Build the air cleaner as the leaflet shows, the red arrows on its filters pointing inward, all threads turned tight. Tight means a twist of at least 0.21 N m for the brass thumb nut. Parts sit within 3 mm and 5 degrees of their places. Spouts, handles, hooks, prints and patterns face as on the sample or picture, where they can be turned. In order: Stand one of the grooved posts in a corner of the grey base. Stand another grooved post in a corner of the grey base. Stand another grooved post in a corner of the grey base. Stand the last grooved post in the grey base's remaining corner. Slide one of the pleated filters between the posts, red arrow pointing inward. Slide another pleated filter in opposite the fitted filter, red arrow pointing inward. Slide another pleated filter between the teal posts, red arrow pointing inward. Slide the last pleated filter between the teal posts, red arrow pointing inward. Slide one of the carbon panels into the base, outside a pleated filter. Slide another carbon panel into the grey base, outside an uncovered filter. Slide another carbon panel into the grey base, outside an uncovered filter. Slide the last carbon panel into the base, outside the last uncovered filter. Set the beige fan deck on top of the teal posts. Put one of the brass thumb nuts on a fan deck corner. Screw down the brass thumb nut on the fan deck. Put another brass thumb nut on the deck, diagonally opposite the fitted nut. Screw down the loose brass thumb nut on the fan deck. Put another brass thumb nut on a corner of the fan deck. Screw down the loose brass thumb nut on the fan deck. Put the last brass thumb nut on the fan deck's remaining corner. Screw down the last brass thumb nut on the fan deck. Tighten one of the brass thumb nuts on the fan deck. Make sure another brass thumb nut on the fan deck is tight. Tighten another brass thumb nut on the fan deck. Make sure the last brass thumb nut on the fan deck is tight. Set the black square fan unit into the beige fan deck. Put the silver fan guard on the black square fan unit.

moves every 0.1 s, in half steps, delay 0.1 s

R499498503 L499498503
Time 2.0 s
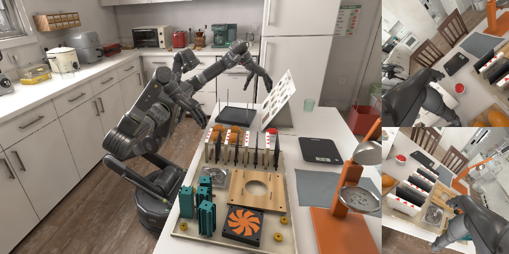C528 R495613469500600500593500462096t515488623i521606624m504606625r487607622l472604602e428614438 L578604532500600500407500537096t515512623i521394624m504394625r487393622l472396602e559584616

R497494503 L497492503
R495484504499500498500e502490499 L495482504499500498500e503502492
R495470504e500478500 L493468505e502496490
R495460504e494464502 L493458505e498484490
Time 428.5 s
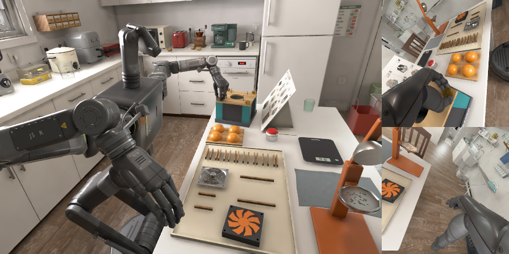C528 R477597344500600500585500447096t515488623i521606624m504606625r487607622l472604602e380568353 L538635590500600500457500591017t518470624i523437625m506437625r490457556l478458551e455590603

hold
hold
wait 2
L502498497502504501500t492467484
L502498497502510501500
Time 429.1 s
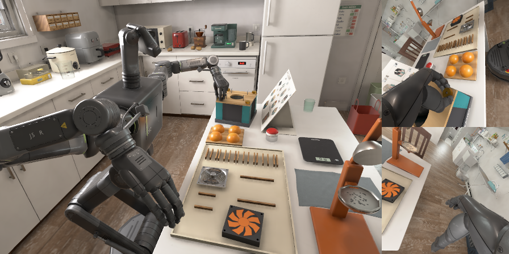C528 R477597344500600500585500447096t515488623i521606624m504606625r487607622l472604602e380568353 L538635590500600500460500591017t518469624i523437625m506437625r490457556l478458551e456590603

L502498497500516500500
L502498497500520500500t492466484i499517494m500516493
L502498497500524500500
L502498497500522500500
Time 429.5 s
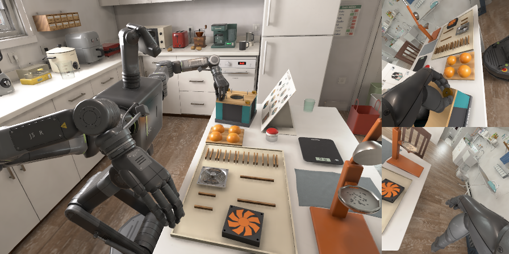C528 R477597344500600500585500447096t515488623i521606624m504606625r487607622l472604602e380568353 L538635590500600500469500595017t518469624i524437625m506437625r490457556l478458551e460590603

L502498497500516500500t491466484i497515495
Lt490467484i497514495m499515493
Lt490468485i497513495
hold
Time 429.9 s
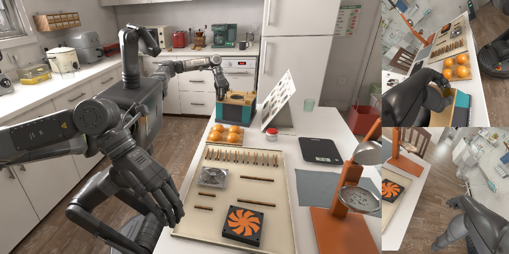C528 R477597344500600500585500447096t515488623i521606624m504606625r487607622l472604602e380568353 L538635590500600500477500597017t517469624i525437625m505437625r490457556l478458551e461590603

Lt490469486
Lm501515493
Lt490468485i497514495
hold
hold
L501498498500500500500
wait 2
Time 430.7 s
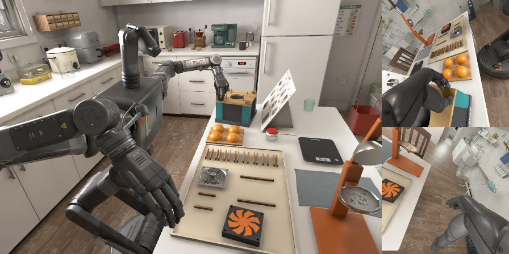C528 R477597344500600500585500447096t515488623i521606624m504606625r487607622l472604602e380568353 L538635590500600499476501597017t517469624i524437625m506437625r490457556l478458551e461590603

hold
Lt496481493i498508497m500509496
L504498498t499497499i500501499m500502499
L505498496502504501500t500501500i500499500m500499500
Lt499501500i500499500m500498500
Lt498501500i500498500m500498500
Lt498501500i500497500m500497500
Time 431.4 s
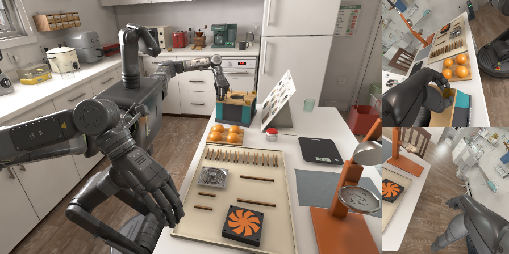C528 R477597343500600500585500447096t515488623i521606624m504606625r487607622l472604602e380568353 L538635590500600500478500597022t519472624i524436625m506435625r490457556l478458551e462590603

Lt497507500i500493500m500493500r500502502l500501501
Lt496507500m500494500r500501504l501503503
Lr500503504l501502505
Lt499501500i499499500r500501506l500501503
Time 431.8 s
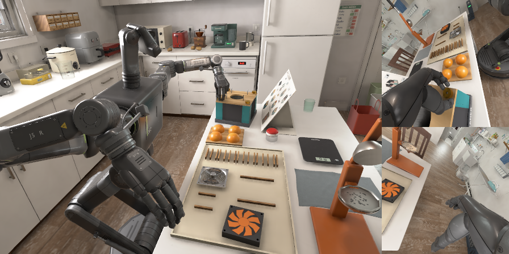C528 R477597343500600500585500447096t515488623i521606624m504606625r487607622l472604602e380568353 L538635590500600500478500598036t515479624i525429625m506428625r490459559l479461554e462590603

Lm501500500l500500502
Lr500500504l500500502
hold
L501498498r500500502l500500502
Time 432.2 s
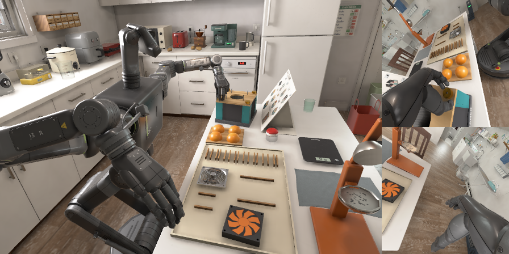C528 R477597344500600500585500447096t515488623i521606624m504606625r487607622l472604602e380568354 L538635590500600500478500598035t515479624i524429625m507428625r490460565l478461557e462590603

L501488498
L500464500l500500502
L504444505501494498500
L511438519500482500500l501500501
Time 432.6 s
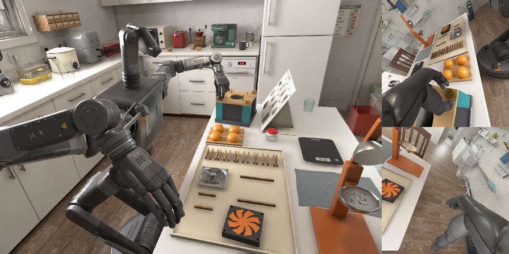C528 R477597344500600500585500447096t515488623i521606624m504606625r487607622l472604602e380568354 L538629590500600500477500597035t515479624i524429625m507428625r490460566l478461559e462590603

L515448529500472500500
L517468531500464500500
L515486527500460500500
L513494525500458500500
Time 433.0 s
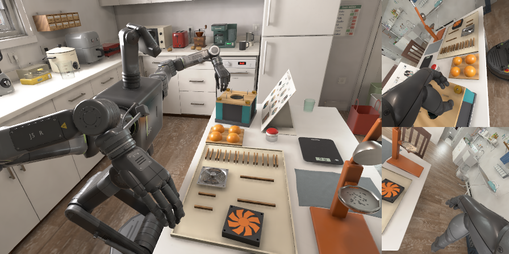C528 R477597344500600500585500447096t515488623i521606624m504606625r487607622l472604602e380568354 L541622597500600500451500587035t515479624i524429625m507428625r490460566l479461560e461590603

L514494524500460500500
L514494524500460500500
L514496524500460500500
L514498524501458498500
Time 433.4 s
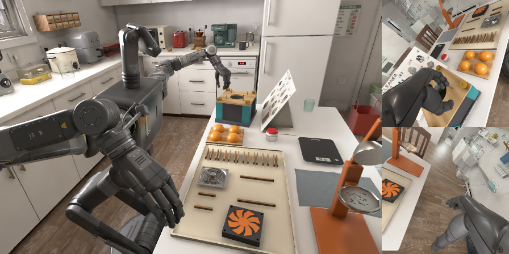C528 R477597344500600500585500447096t515488623i521606624m504606625r487607622l472604602e380568353 L544621602500600500428500570035t515479624i524429625m507428625r490460566l479461560e457590603

L514498524501458498500
L514498524500460500500e483504499
L514498524500460500500e487502500
L514500524500460500500e487500500
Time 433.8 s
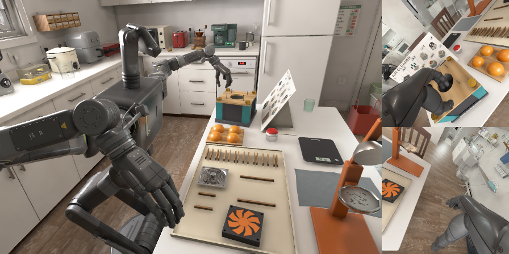C528 R477597344500600500585500447096t515488623i521606624m504606625r487607622l472604602e380568353 L546621607501600500413501550035t515479624i524429625m507428625r490460566l479461560e454590603

L513500523500458500500e487498500
L513500523500460500500
L514500524503460500500
L514500524502460501500
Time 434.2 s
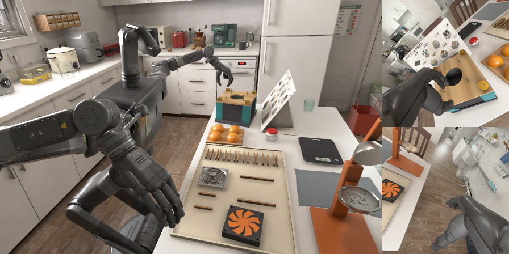C528 R477597344500600500585500447096t515488623i521606624m504606625r487607622l472604602e380568353 L549621612500600500403500523035t515479624i524429625m507428625r490460566l479461560e452589603

L514500524500458500500
L514500524500458500500
L513502523501460498500
L516502522500460500500
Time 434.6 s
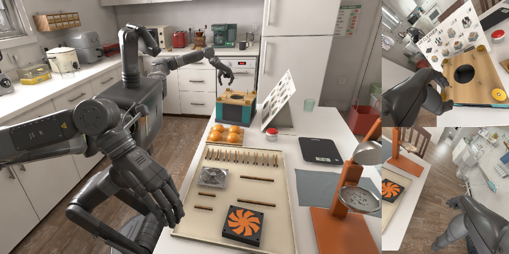C528 R477597344500600500585500447096t515488623i521606624m504606625r487607622l472604602e380568353 L551622618501600500400501490035t515479624i524429625m507428625r490460566l479461560e452588603

L514504524500458500500
L514504524500458500500
L514504524500460500500
L514506524500460500500
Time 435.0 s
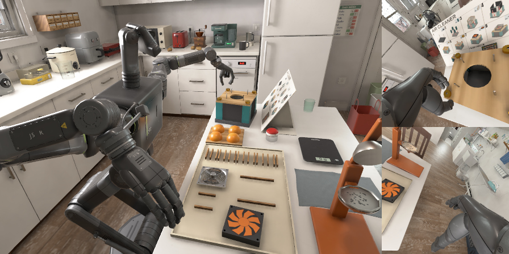C528 R477597344500600500585500447096t515488623i521606624m504606625r487607622l472604602e380568353 L554623623500600500407500462035t515479624i524429625m507428625r490460566l479461560e455586603

L515516527502460501500
L515534529502468501500
L515548527500478500500
L511550516500488500500
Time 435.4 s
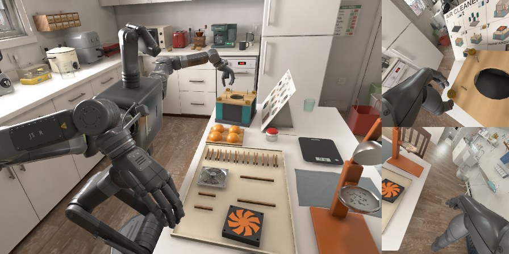C528 R477597344500600500585500447096t515488623i521606624m504606625r487607622l472604602e380568353 L557631629500600500417500444035t515479624i524429625m507428625r490460566l479461560e459586603

L505540504
L501520498
hold
hold
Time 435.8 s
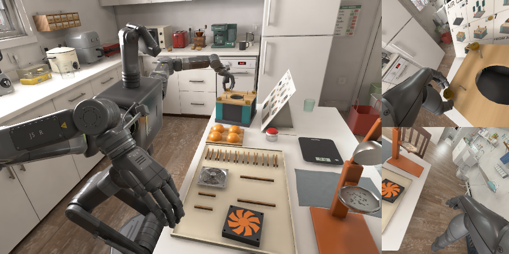C528 R477597344500600500585500447096t515488623i521606624m504606625r487607622l472604602e380568353 L557635629500600500418500443035t515479624i524429625m507428625r490460566l479461560e459586603

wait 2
L502500497t500496500i500503500m500504500
L501502496500502500500t500490500i500509500m500510500
Lt500489500i500510500m500511500
L500500497500504500500t500495499i500501500m500502499
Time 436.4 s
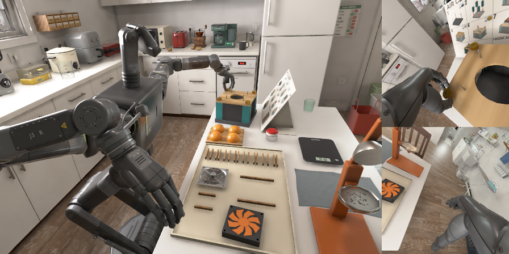C528 R477597344500600500585500447096t515488623i521606624m504606625r487607622l472604602e380568353 L557635629500600500417500444022t515472625i524436625m507436626r490460566l479461560e459586603

L501500498500506500500t502483494i499505498m499506496r500500498l500500498
L501500498500510500500t504468487i498513495m499514493r500500497
L503498500501516498500t505462481i497518493m499518491l501500497e494510501
L503496500501520498500t504464482r500500497
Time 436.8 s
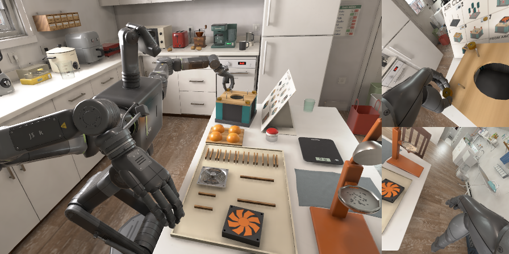C528 R477597343500600500585500447096t515488623i521606624m504606625r487607622l472604602e380568353 L557635629500600500413500450018t516469623i523435625m506436624r490460563l479461557e458587603

L504496498500524500500t504462482i497520493m499519492r500500497l501500498
L504496498500526500500l500500498
L504496498500526500500i498521492r500500497l500500498
L504498498500524500500t501462481l500500498
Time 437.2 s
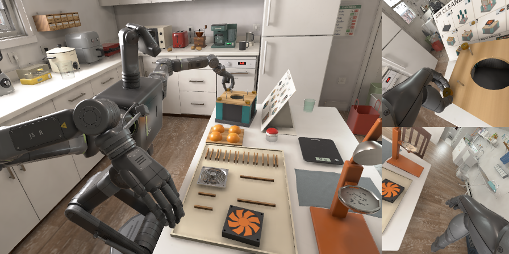C528 R477597344500600500585500447096t515488623i521606624m504606625r487607622l472604602e380568353 L557635629500600500406500466017t519469624i523436625m505438625r491460560l479461555e458588603

L505498496500524500500r499499497l500499498
L504496495503526500500
L504496495501526498500
L504496495500524500500t497463481m500516492r500499499l500499498
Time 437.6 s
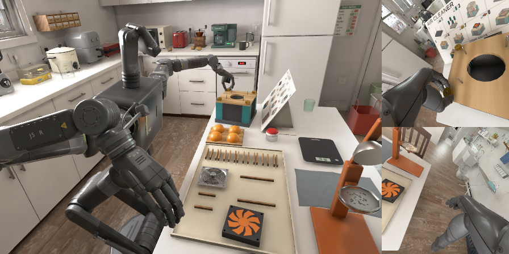C528 R477597344500600500585500447096t515488623i521606624m504606625r487607622l472604602e380568353 L556635629500600501402501482016t521469624i524436625m505439624r490459558l479460553e458588603

L504496495500516500500
L505496494500508500500t494463481m501515492r500499499
hold
Lt493464482r500499499l500499500
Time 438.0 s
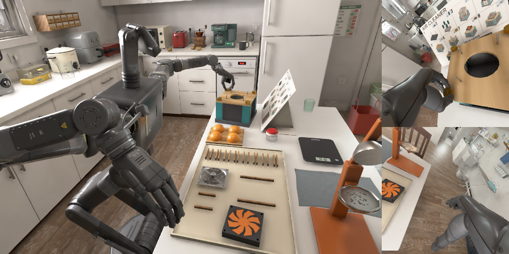C528 R477597344500600500585500447096t515488623i521606624m504606625r487607622l472604602e380568353 L556635629500600500401500488016t522468623i524436625m505439624r490458556l478459551e459588603

hold
Lt491464482i497519493r500499499
hold
Lt490465483i497518493m500514493
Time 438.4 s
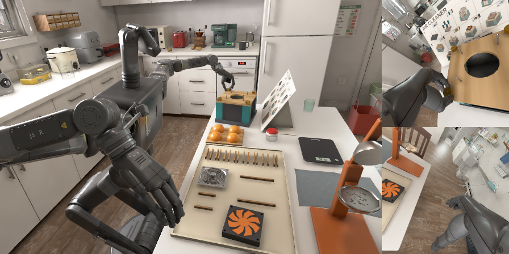C528 R477597344500600500585500447096t515488623i521606624m504606625r487607622l472604602e380568353 L556635629500600500401500488016t521469623i525437625m505439624r490457556l478458551e459588603

hold
hold
Lt490466484i496517494
hold
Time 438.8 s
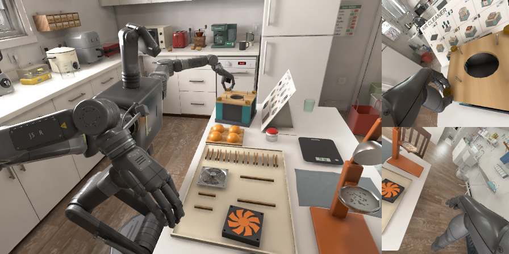C528 R477597344500600500585500447096t515488623i521606624m504606625r487607622l472604602e380568353 L557635629500600500401500488016t519469624i524437625m504439624r490457556l478458551e459588603

hold
L504498495500506500500
L504498495500510500500t490466484i498516494
L505498496500516500500
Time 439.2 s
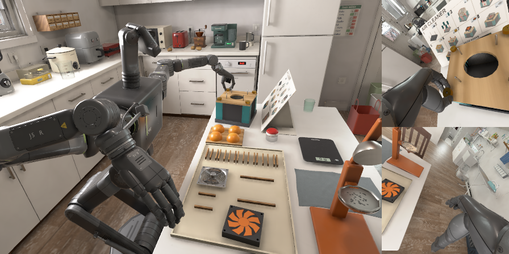C528 R477597344500600500585500447096t515488623i521606624m504606625r487607622l472604602e380568353 L557635629500600500400500491016t518469624i524437625m504438624r490457556l478458551e460588603

L505496496500518500500
L505496496500514500500t491467484
hold
hold
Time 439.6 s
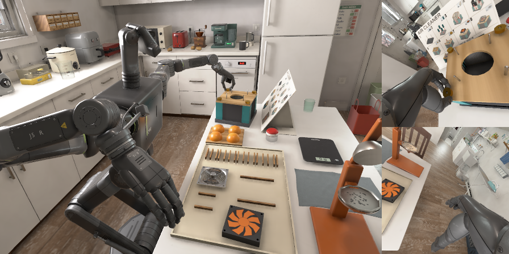C528 R477597344500600500585500447096t515488623i521606624m504606625r487607622l472604602e380568353 L557635629500600500400500499017t515470624i525437625m504438624r490457556l478458551e461589603

hold
hold
L501498498500500500500
hold
hold
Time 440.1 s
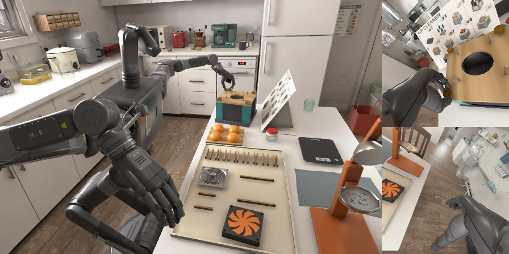C528 R477597344500600500585500447096t515488623i521606624m504606625r487607622l472604602e380568353 L557635629500600500400500498017t514469624i525437625m504438624r490457556l478458551e460589603

hold
L501498498500500500500
hold
hold
hold
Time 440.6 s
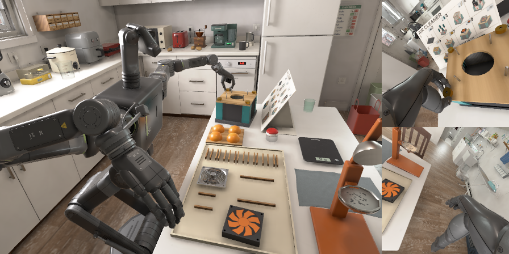C528 R477597343500600500585500447096t515488623i521606624m504606625r487607622l472604602e380568353 L556635629501600500400501497017t513469624i525437625m504438624r490457556l478458551e460589603

L501498498500500500500
hold
hold
Lt495468485m502514493
Lt497474489i497513495m501512494
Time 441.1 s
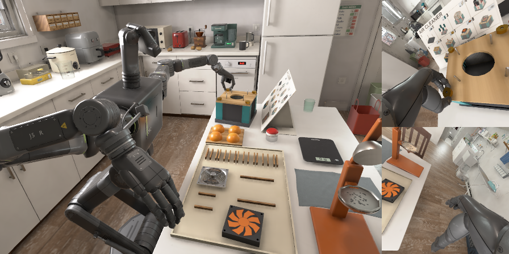C528 R477597344500600500585500447096t515488623i521606624m504606625r487607622l472604602e380568353 L556635629501600500400501496017t513469624i525437625m504438625r490457556l478458551e460589603

L502498497502506501500t497490497i499505498m500505498
L504496495502508501500t500501500i499500500m499500500
Lt499501500i500499500m499499500
Lt499501500i500499500m500498500
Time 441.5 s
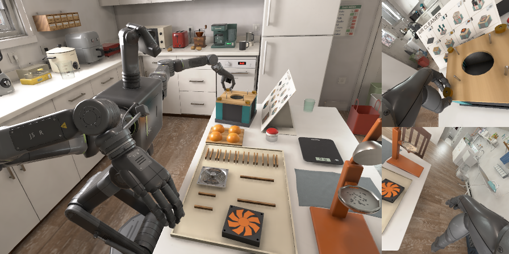C528 R477597344500600500585500447096t515488623i521606624m504606625r487607622l472604602e380568353 L557635629500600500400500498020t515471624i525435625m504437625r490457556l478458551e460589603

Lt498501500i500498500m500498500
L502498497t499505499i500495500m500495500r500500501l500500501
Lt500510499i500491500m501489500r500502504l501502503
Lt501508500i499493500m502491500r500501504l501503504
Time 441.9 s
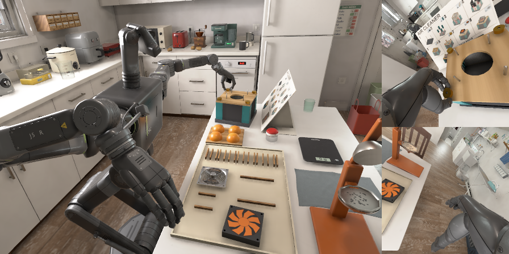C528 R477597344500600500585500447096t515488623i521606624m504606625r487607622l472604602e380568353 L557635629500600500400500499032t513477623i525430625m504430625r490458557l478459552e461589603

Lt501504501r500502506l500501503
Lm501500501l500501502
Lm500501500r500500504l500500502
Lr500500502
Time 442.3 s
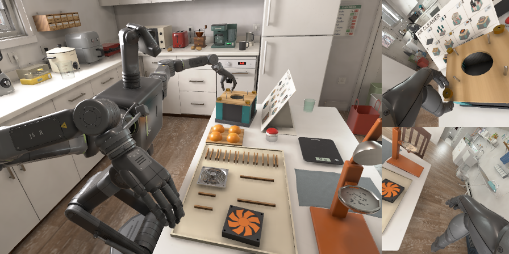C528 R477597344500600500585500447096t515488623i521606624m504606625r487607622l472604602e380568353 L557635629500600500400500499040t514481624i524426625m506426625r490459564l478461556e461589603

Lt501500500r500500502l500500502
L501496498r500500502
L501484498l500500502
L501470498
L502458497l501500501
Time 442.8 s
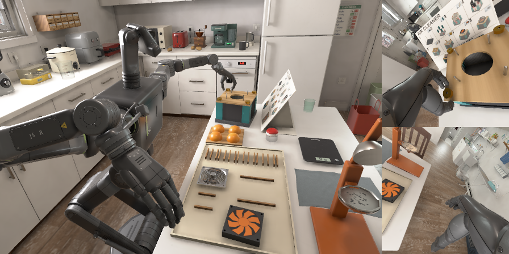C528 R477597344500600500585500447096t515488623i521606624m504606625r487607622l472604602e380568353 L557632629500600500400500499040t515481624i524426625m506426625r490459566l478461559e461589603

L502456497l501500501
L501468498
hold
hold
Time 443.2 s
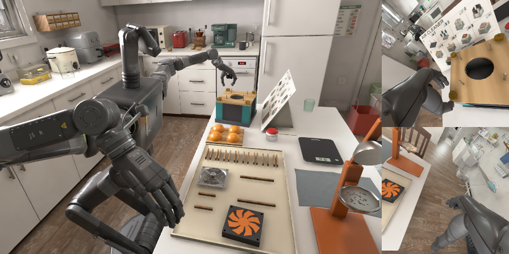C528 R477597344500600500585500447096t515488623i521606624m504606625r487607622l472604602e380568353 L557626629500600500400500499040t515481624i524426625m506426625r490459566l479461559e461588603

L502498497
hold
Lt500501500i500497500m501499500
Lt500512501i500484499m501491500r499500504l500501501
Lt499531498i499467495m500475498r498493526l500501514
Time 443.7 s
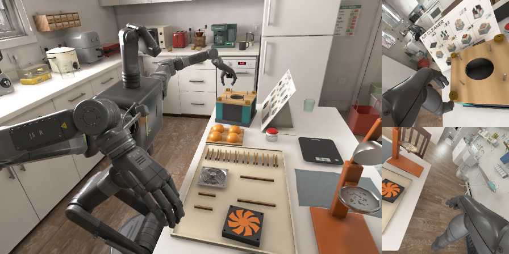C528 R477597344500600500585500447096t515488623i521606624m504606625r487607622l472604602e380568353 L557626629500600500400500499047t515484625i524421625m506424625r490460567l479461560e461588603

Lt500545488i498458488m498458490r497461547l497484538
Lt499540483i497464486m497455484r498424537l493443540
Lt499525484i498476486m498470486r499425513l489417509
Lt501510491i499489492m499485491l493436489
